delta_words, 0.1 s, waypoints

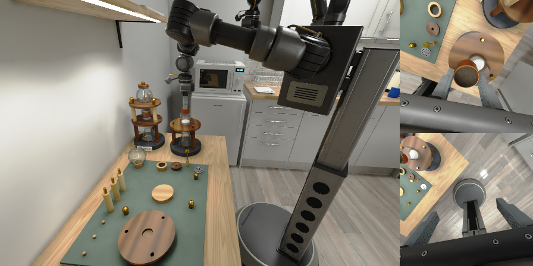R 241 34 995, 0 100 0, 61 0 79, 110. L -66 313 889, 0 100 0, -13 1 99, 46. Base. Camera 1361, 2 47 88, 100 -3 0

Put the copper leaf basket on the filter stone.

R left 1 L left 1 down 7 away 32 tipaway 0 close 4 B500500500
